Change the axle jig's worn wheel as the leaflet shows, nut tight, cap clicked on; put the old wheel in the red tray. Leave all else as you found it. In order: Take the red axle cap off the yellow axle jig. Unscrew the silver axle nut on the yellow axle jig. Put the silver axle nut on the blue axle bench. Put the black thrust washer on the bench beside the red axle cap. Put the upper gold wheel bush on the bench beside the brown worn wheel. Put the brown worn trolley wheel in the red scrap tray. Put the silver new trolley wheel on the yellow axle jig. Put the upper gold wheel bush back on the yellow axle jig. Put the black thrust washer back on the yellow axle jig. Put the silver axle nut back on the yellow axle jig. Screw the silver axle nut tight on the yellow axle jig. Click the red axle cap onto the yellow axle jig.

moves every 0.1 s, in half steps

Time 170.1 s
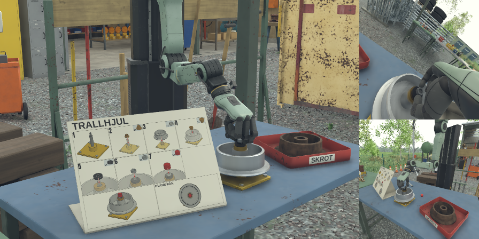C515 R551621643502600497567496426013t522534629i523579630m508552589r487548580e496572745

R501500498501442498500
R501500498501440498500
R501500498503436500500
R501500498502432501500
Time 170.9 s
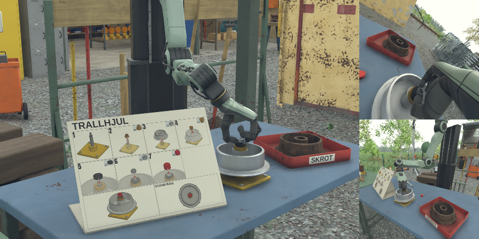C515 R552621643504600499598496519013t522534629i523579630m508552589r487548580e500564718

R502498501502428501500
R502498501502428501500
R502500501502428501500
R503500502503428502500
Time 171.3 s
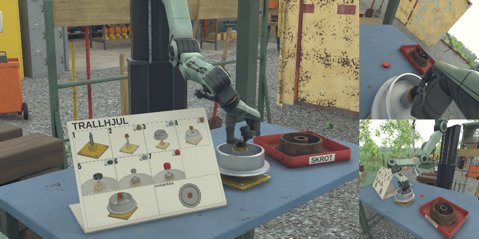C515 R552621643504600501573496568013t522534629i523579630m508552589r487548580e506554701

R500498503502434504500
R500498503500444503500
R500498503502462501500
R500498503502484501500
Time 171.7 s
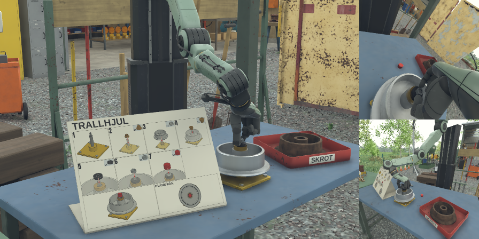C515 R552621644503600503545496589013t522534629i523579630m508552589r487548580e514544691

R497498500
hold
R500500500
Rt500504500i500497500
Rt500505500i500495500
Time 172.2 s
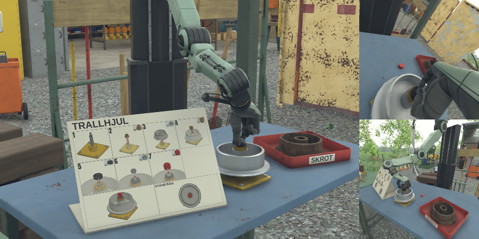C515 R552621644502600503545496589012t522534629i523578630m508552589r487548580e514543690

R500498500
R500498500500502500500t500498500i500495500
R500500500500510500500i500495500
R500500500500524500500i500499500
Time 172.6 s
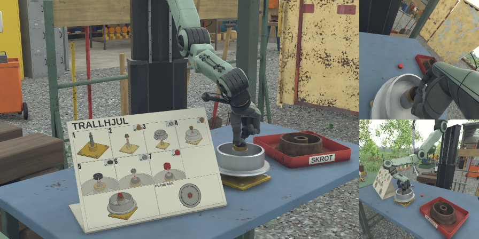C515 R552620644502600503547496588008t522535629i524572631m508552589r487548580e514544691

R498500499499542502500t501503498i501498498m500500499r500500499
R497500498500560500500t501508497i501494496m500500496r500500496
R497500498498568499500t501511496i502490495
R498500499498572499500m500500496r500500496
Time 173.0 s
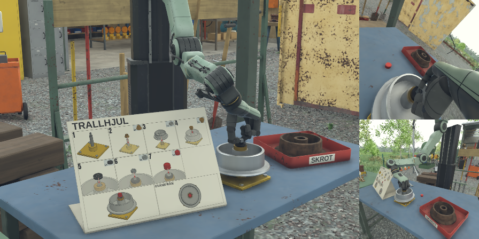C515 R552621643502600502579497561005t522538628i524572630m508552586r487548576e506554701

R498500499498572499500t501509497i502490496m500500496r500500497
R498500499500572497500t501510497m500500496r500500497
R497500500501572498500t501510496i501489495m500500496r500501497
R497500500500572500500m500500496r500501497
